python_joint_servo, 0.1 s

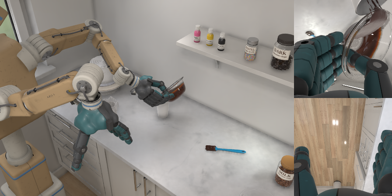R joints 99 -4 27 22 -117 -58, 634 69 469, -1 -1 -100, 0 100 -1, 156, tips 0 -96 181, 43 93 184, 14 93 184, -14 93 184, -43 93 184. L joints -30 80 116 5 -57 -19, 410 687 218, 59 60 -55, -48 80 37, 0, tips 0 15 179, 43 -9 183, 14 -10 183, -14 -9 183, -43 -9 183. Torso joints 721. Camera 1253 -347 1207, -55 58 -60, 74 67 -3
right.servo_j([1.720, -0.065, 0.475, 0.376, -2.045, -1.007])
right.gripper.move(0.156)
right.move_thumb(0.000, -0.096, 0.181)
right.move_index(0.043, 0.093, 0.184)
right.move_middle(0.014, 0.093, 0.184)
right.move_ring(-0.014, 0.093, 0.184)
right.move_little(-0.043, 0.093, 0.184)
left.servo_j([-0.525, 1.396, 2.026, 0.095, -0.992, -0.330])
left.gripper.move(0.000)
left.move_thumb(0.000, 0.015, 0.179)
left.move_index(0.043, -0.009, 0.183)
left.move_middle(0.014, -0.010, 0.183)
left.move_ring(-0.014, -0.009, 0.183)
left.move_little(-0.043, -0.009, 0.183)
torso.move(0.721)

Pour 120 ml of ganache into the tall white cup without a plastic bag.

right.servo_j([1.718, -0.065, 0.477, 0.375, -2.046, -1.007])
left.servo_j([-0.532, 1.394, 2.031, 0.075, -0.993, -0.314])
left.move_thumb(0.000, -0.012, 0.165)
left.move_index(0.043, 0.002, 0.178)
left.move_middle(0.014, 0.001, 0.179)
left.move_ring(-0.014, 0.001, 0.179)
left.move_little(-0.043, 0.002, 0.178)
